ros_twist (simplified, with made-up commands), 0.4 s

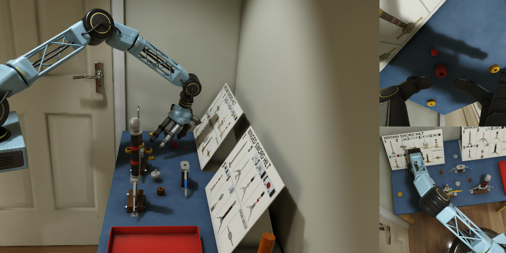R 822 171 44, -17 19 -97, -90 -43 7, 42, tips 0 -34 158, 30 125 157, 0 31 160, -30 124 157. Camera 113 -1361 791, 42 82 -37, 90 -44 4

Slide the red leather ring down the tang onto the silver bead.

twist: {linear: {x: -0.001, y: 0.002, z: -0.062}, angular: {x: -0.01, y: -0.02, z: 0.02}}
gripper: {position: 0.040}
thumb: {thumb_x: 0.000, thumb_y: 0.000, thumb_z: 0.000}
index: {index_x: 0.000, index_y: 0.000, index_z: 0.000}
middle: {middle_x: 0.000, middle_y: 0.000, middle_z: 0.000}
ring: {ring_x: 0.000, ring_y: 0.000, ring_z: 0.000}
